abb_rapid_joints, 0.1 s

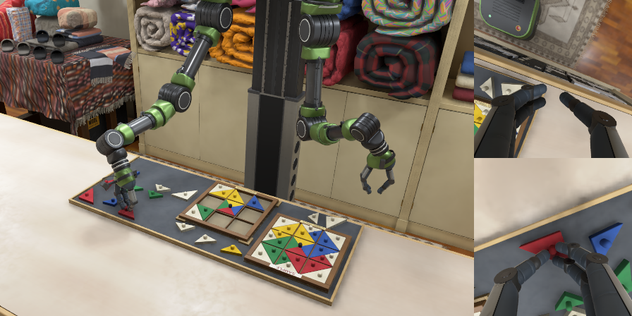R joints 6 38 49 40 -80 95, 697 -212 939, 0 0 -100, -27 -96 0, 5, tips 0 -13 145, 12 12 147, -12 5 147. L joints 48 0 120 -33 -95 -132, 299 551 1038, 0 0 -100, -28 96 0, 20, tips 0 19 146, 12 -18 146, -12 -18 146. Torso joints 753. Base. Camera 1616 678 1809, -79 -40 -48, -46 89 3
T_ROB_R: MoveAbsJ [5.7,37.5,48.6,39.7,-80.3,95.1], vmax, fine, tool0;
T_ROB_R: g_MoveTo 4.9;
T_ROB_R: Set_thumb [0.0,-13.3,145.3];
T_ROB_R: Set_index [11.5,12.2,147.1];
T_ROB_R: Set_middle [-11.5,5.3,146.5];
T_ROB_L: MoveAbsJ [47.9,-0.3,120.2,-33.4,-95.0,-131.8], vmax, fine, tool0;
T_ROB_L: g_MoveTo 19.7;
T_ROB_L: Set_thumb [0.0,18.9,145.7];
T_ROB_L: Set_index [11.5,-17.9,146.3];
T_ROB_L: Set_middle [-11.5,-17.9,146.3];
Set_torso [753.2];
Set_base [0.0,0.0,0.0];

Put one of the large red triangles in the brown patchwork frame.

T_ROB_R: MoveAbsJ [5.2,38.6,50.7,38.8,-87.1,91.8], vmax, fine, tool0;
T_ROB_R: g_MoveTo 0.0;
T_ROB_R: Set_thumb [0.0,-7.2,143.3];
T_ROB_R: Set_index [11.5,7.2,145.0];
T_ROB_R: Set_middle [-11.5,5.0,144.9];
T_ROB_L: g_MoveTo 20.1;
T_ROB_L: Set_thumb [0.0,18.5,145.3];
T_ROB_L: Set_index [11.5,-18.6,146.0];
T_ROB_L: Set_middle [-11.5,-18.6,146.0];
Set_base [0.2,0.0,0.0];
